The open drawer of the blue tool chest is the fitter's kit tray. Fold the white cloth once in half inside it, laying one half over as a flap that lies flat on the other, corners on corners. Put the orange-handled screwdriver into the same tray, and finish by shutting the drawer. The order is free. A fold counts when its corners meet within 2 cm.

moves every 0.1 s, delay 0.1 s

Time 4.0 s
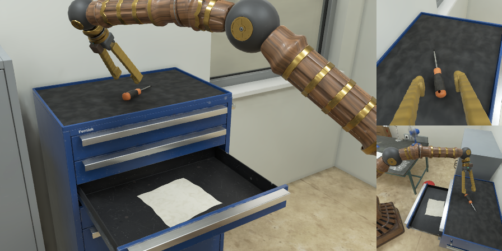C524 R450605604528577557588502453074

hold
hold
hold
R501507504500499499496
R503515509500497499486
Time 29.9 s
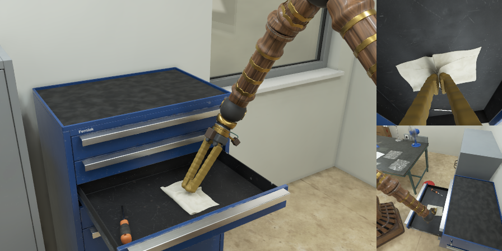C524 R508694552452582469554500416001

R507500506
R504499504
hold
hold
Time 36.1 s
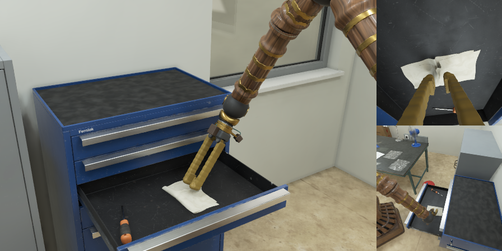C524 R509691554452582469554500416022

R493516494
R498517498
R500511500500500501515
R500506501
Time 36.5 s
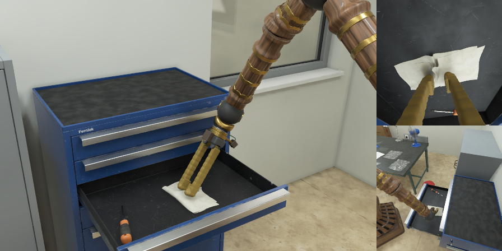C524 R505697551452582469554500416026

R501503501500500500525
hold
R501502500500500500525
R501502500
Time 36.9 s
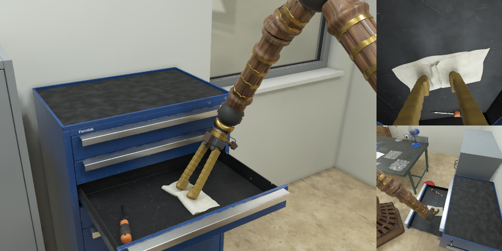C524 R505698551452582469554500416059

R501502500500500500523
R501502500
R501503500500500500525
hold
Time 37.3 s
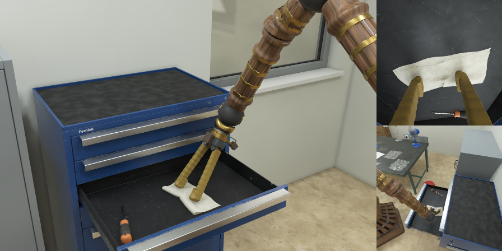C524 R506698551452582469554500416084

R500503500500500500523
R500503500
R501503500500500500517
hold
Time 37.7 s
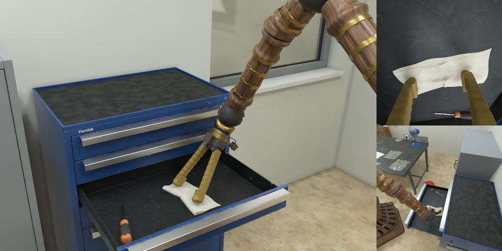C524 R506699552452582469554500416112

hold
R500499499
R500496499500500500507
R500486500
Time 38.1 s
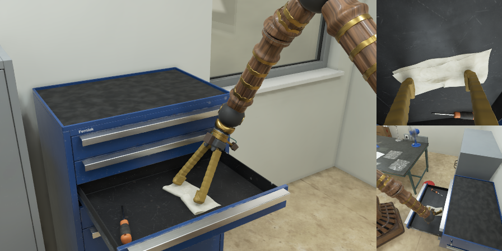C524 R506699552452582469554500416122

R500474500500500500510
R500467500
R500464500500500500507
R500468500
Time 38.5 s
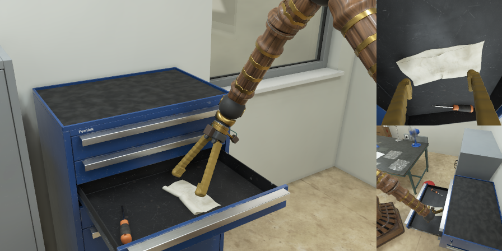C524 R506687552452582469554500416137

R500475500
R500487500
R500495500
R500499500
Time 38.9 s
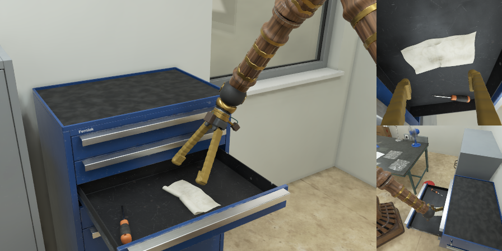C524 R506678552452582469554500416140

hold
R500500500500500500492
R499501499
R499503498500500500474
R498505498
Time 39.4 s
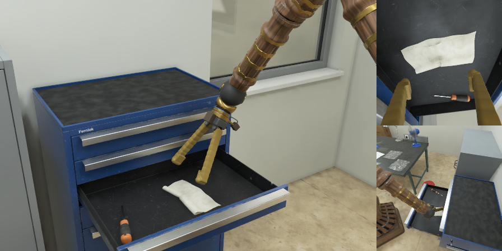C524 R506678551452582469554500416140

R498507497500500500460
R498508496500500500465
R497508496500500500460
R497508497500500500464
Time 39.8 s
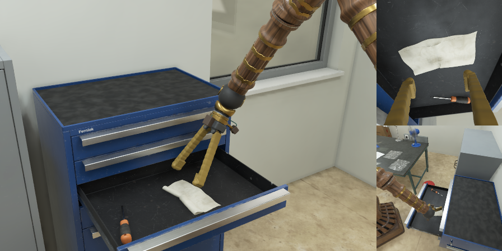C524 R505682550452582469554500416110

R498508497500500500460
R498508496500500500465
R497508496500500500460
R497508496500500500465
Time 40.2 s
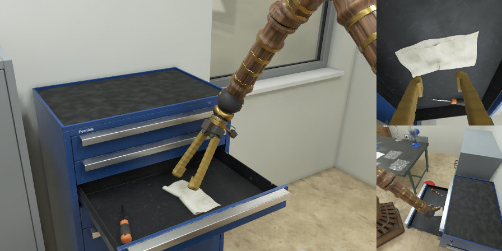C524 R504685549452582469554500416079

R498508496500500500460
R498507497500500500466
R498507497500500500472
R499513497
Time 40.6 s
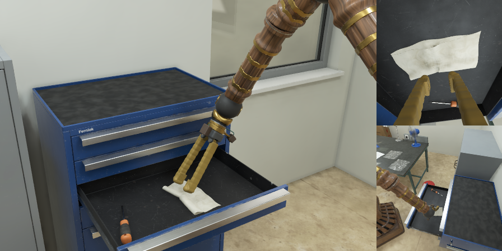C524 R503689547452582469554500416043

R499521498
R499521499
R500514499500500500514
R500506500
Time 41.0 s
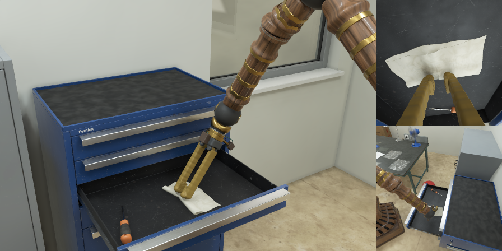C524 R502697546452582468554500416024

R501502501501500500527
hold
hold
hold
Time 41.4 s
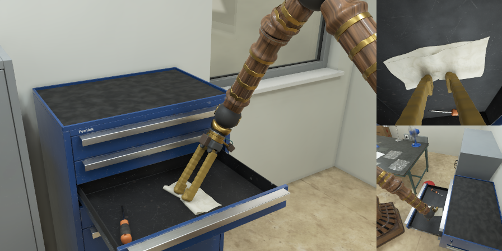C524 R502698546452582469554500416036

hold
hold
R500502500500500500514
hold
R501502500500500500520
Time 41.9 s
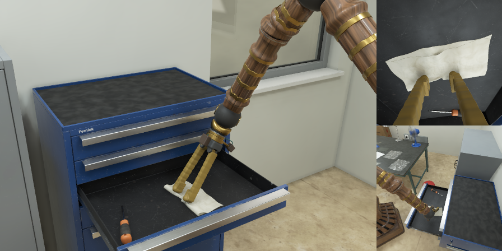C524 R502698547452582469554500416050

hold
hold
hold
hold
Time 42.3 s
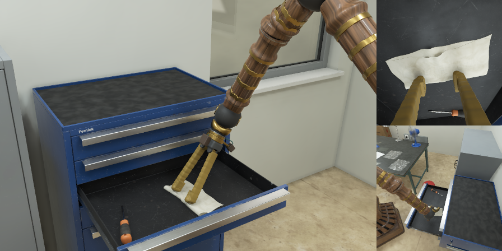C524 R502698547452582469554500416070

R500498499
R500493499
R500477500
R500459500
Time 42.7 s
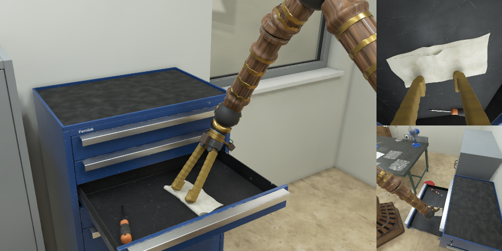C524 R502696546452582469554500416070

R500456500
R500466500
R500481500
R500493500
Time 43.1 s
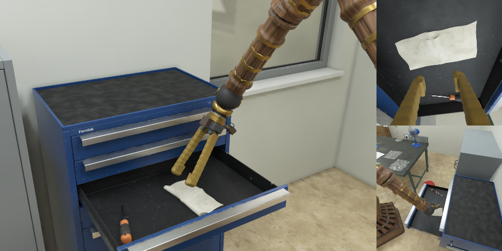C524 R502679547452582469554500416070

hold
hold
R505497492504500500497
R511493482508499501491
R515489472513497500500
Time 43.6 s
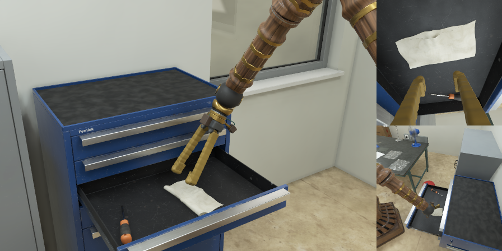C524 R504678544452583472555504416070

R519487466516496499485
R520486463518495499500
R520487464518494498488
R519489465517493496500
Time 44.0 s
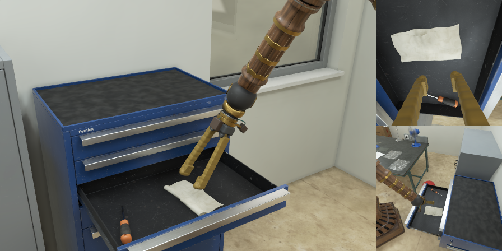C524 R511673531453587488559521422055

R519491466516492495494
R519493466515492495500
R519495466515492495494
R518497467515491494500
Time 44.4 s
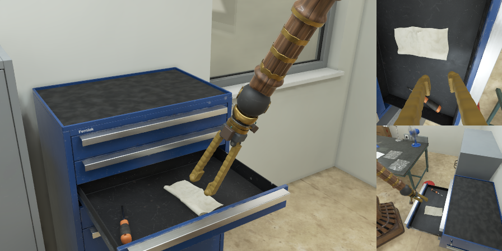C524 R519669516458591507568536437045

R518499468514490493495
R518501469513490493500
R518503469513490493495
R518505470513489492500
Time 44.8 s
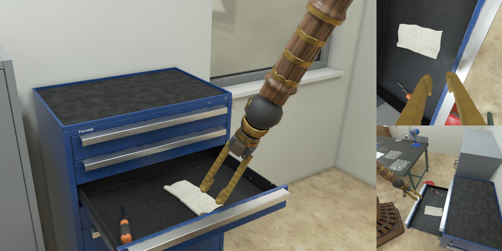C524 R527667501465591522580541456036

R517505471512489491495
R516507473511489491500
R515509476511489490496
R512511480511490489500
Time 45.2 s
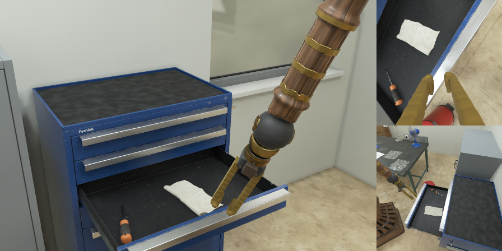C524 R534669488472589535590537479027

R510514484510490489497
R508519489510491488500
R505523493510492488497
R502526497510492487500
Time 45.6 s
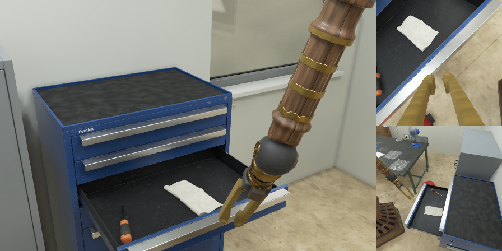C524 R539675481481586546597523498020

R501526499509492487500
R501521500507494490500
R501515500505496493500
R501508500503497496500
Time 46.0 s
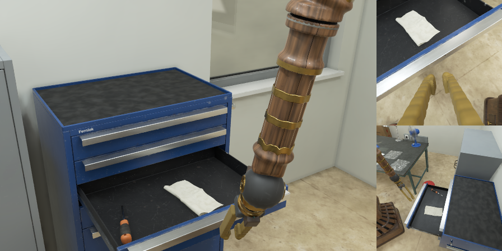C524 R540687480491582557599503512017

hold
R500499500500500500500
hold
hold
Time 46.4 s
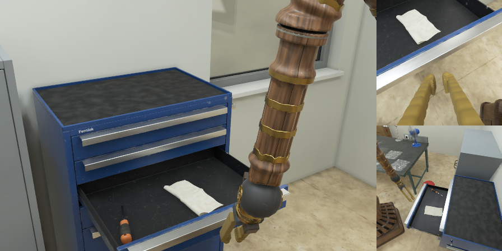C524 R540688480492581558599500514017

R497500504
R494500509499499501500
R490500514499498501500
R487499519499497501500
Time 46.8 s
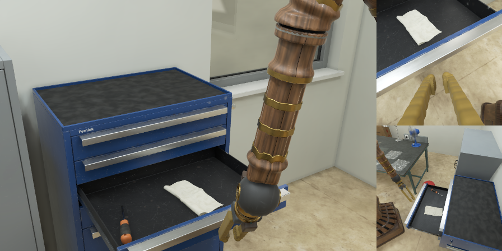C524 R539688482491581558599501514017

R484500525499496502500
R481500531500496503500
R477499536500495503500
R474499539499494502500
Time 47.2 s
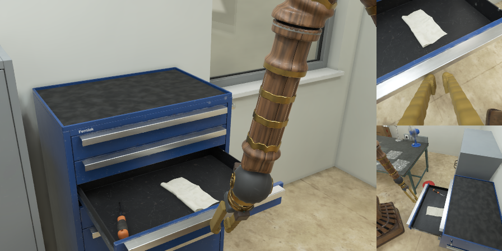C524 R532688493486582556598503520017

R473499540500493502500
R473499540501492502500
R474499540501492502500
R473499540501492502500
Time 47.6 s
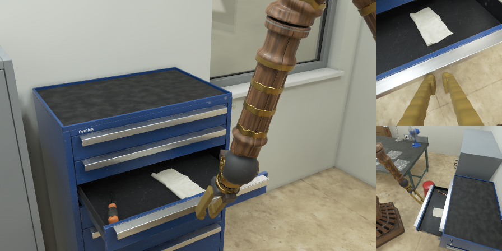C524 R521688511478582553595506530017

R473499540501492501500
R474499541502492501500
R474499541502491501500
R473499540503491501500
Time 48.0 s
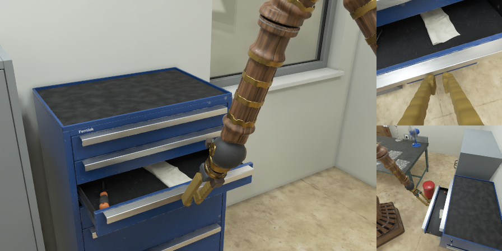C524 R509688529471581550591507542017

R473499540503491501500
R474499540503491500500
R474499540504490499500
R475499538504490499500
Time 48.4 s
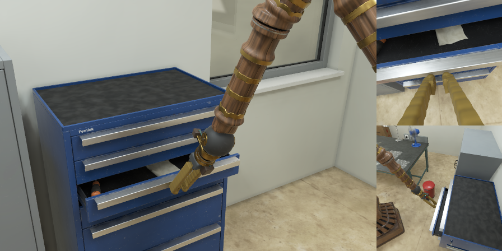C524 R498688547464580548584505554017

R479499532503492500500
R484499525503494500500
R489499517503496500500
R492499511502497500500
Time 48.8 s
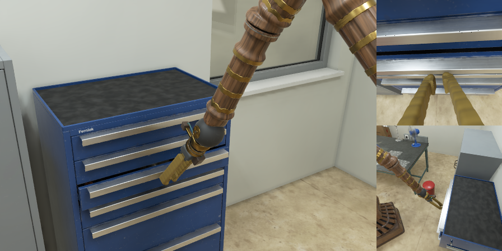C524 R488688561459578547576501565017

R496500505
hold
hold
R504497495500500500507
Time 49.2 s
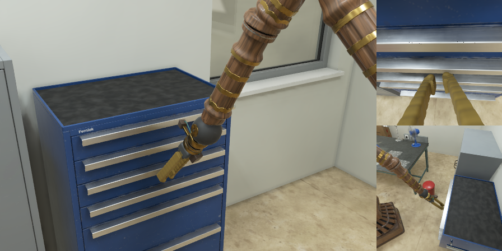C524 R486688564458578547575500567017

R507493489500500500523
R510489483
R514487478500500500539
R515486476
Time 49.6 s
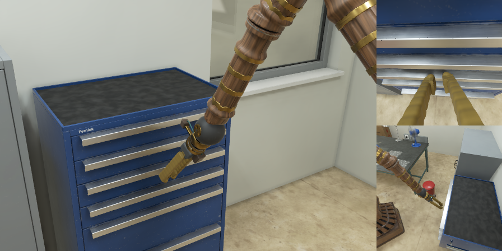C524 R490685558458577547575500567017

R515486477500500500540
R516486477499500499540
R515486477499500499540
R512489481500500500540
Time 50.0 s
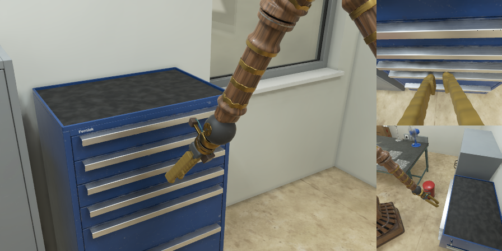C524 R496679549458577547575500567020

R508492487500500500540
R504496494499500499540
R501499498499500499535
R500500500500500500500
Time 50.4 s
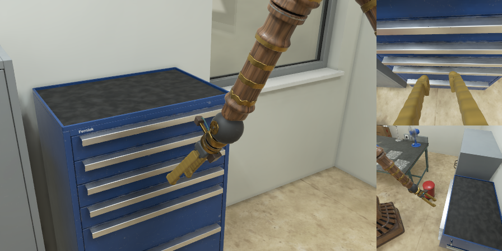C524 R500676543458578547574500567054

hold
hold
hold
hold
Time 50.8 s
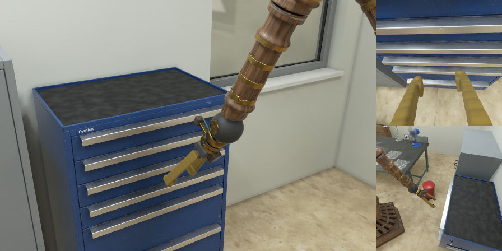C524 R500676543458578547574500567080

hold
hold
hold
hold
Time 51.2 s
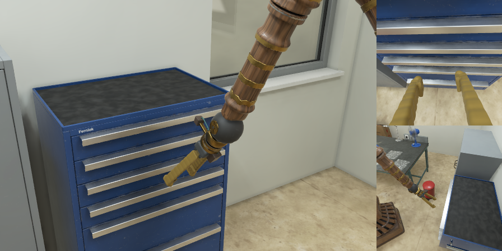C524 R500676543458578547574500567080

hold
hold
hold
hold
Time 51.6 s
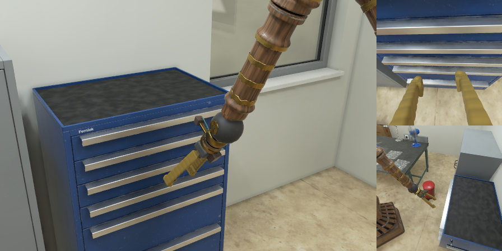C524 R500676543458578547574500567080

done
